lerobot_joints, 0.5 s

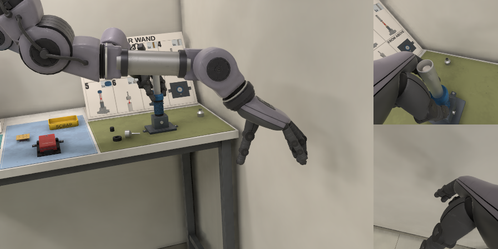R joints 21 -12 62 -16 -46 8, 601 -164 113, 0 0 -100, 100 0 0, 96, tips 15 -12 123, 26 105 124, 5 106 125, -16 106 122, -40 102 103. L joints -23 19 100 -14 -50 88, 364 427 116, 29 -20 -94, -46 -89 4, 44, tips 15 -17 125, 23 -76 125, 5 -77 125, -11 -40 66, -27 -38 59. Torso joints 654. Base. Camera 412 -1050 477, 3 95 -30, 100 -5 -7
{"right_j1.pos": 21.0, "right_j2.pos": -11.9, "right_j3.pos": 61.5, "right_j4.pos": -15.9, "right_j5.pos": -46.2, "right_j6.pos": 7.8, "right_grip.pos": 100, "right_thumb_x.pos": 15.0, "right_thumb_y.pos": -12.0, "right_thumb_z.pos": 123.1, "right_index_x.pos": 25.9, "right_index_y.pos": 105.4, "right_index_z.pos": 124.4, "right_middle_x.pos": 5.0, "right_middle_y.pos": 106.3, "right_middle_z.pos": 125.3, "right_ring_x.pos": -16.1, "right_ring_y.pos": 106.2, "right_ring_z.pos": 121.7, "right_little_x.pos": -39.7, "right_little_y.pos": 102.0, "right_little_z.pos": 103.2, "left_j1.pos": -22.7, "left_j2.pos": 18.9, "left_j3.pos": 100.4, "left_j4.pos": -14.3, "left_j5.pos": -50.0, "left_j6.pos": 88.3, "left_grip.pos": 46, "left_thumb_x.pos": 14.8, "left_thumb_y.pos": -17.2, "left_thumb_z.pos": 124.6, "left_index_x.pos": 23.1, "left_index_y.pos": -76.3, "left_index_z.pos": 125.3, "left_middle_x.pos": 5.0, "left_middle_y.pos": -76.7, "left_middle_z.pos": 125.3, "left_ring_x.pos": -11.3, "left_ring_y.pos": -40.1, "left_ring_z.pos": 65.5, "left_little_x.pos": -27.0, "left_little_y.pos": -37.6, "left_little_z.pos": 59.4, "t1.pos": 653.5, "forward.pos": 0.0, "left.pos": 0.0, "turn_left.pos": 0.0}

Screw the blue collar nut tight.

{"right_j1.pos": 21.0, "right_j2.pos": -11.9, "right_j3.pos": 61.4, "right_j4.pos": -15.9, "right_j5.pos": -46.2, "right_j6.pos": 7.9, "right_grip.pos": 100, "right_thumb_x.pos": 15.0, "right_thumb_y.pos": -12.0, "right_thumb_z.pos": 123.1, "right_index_x.pos": 25.9, "right_index_y.pos": 105.4, "right_index_z.pos": 124.4, "right_middle_x.pos": 5.0, "right_middle_y.pos": 106.3, "right_middle_z.pos": 125.3, "right_ring_x.pos": -16.1, "right_ring_y.pos": 106.2, "right_ring_z.pos": 121.8, "right_little_x.pos": -39.7, "right_little_y.pos": 102.0, "right_little_z.pos": 103.2, "left_j1.pos": -3.4, "left_j2.pos": 4.1, "left_j3.pos": 85.9, "left_j4.pos": -34.2, "left_j5.pos": -90.7, "left_j6.pos": 135.4, "left_grip.pos": 44, "left_thumb_x.pos": 14.8, "left_thumb_y.pos": -19.7, "left_thumb_z.pos": 124.6, "left_index_x.pos": 23.2, "left_index_y.pos": -74.3, "left_index_z.pos": 125.3, "left_middle_x.pos": 5.0, "left_middle_y.pos": -74.7, "left_middle_z.pos": 125.3, "left_ring_x.pos": -11.6, "left_ring_y.pos": -40.5, "left_ring_z.pos": 64.9, "left_little_x.pos": -27.1, "left_little_y.pos": -37.5, "left_little_z.pos": 59.1, "t1.pos": 653.5, "forward.pos": 0.0, "left.pos": 0.0, "turn_left.pos": 0.0}
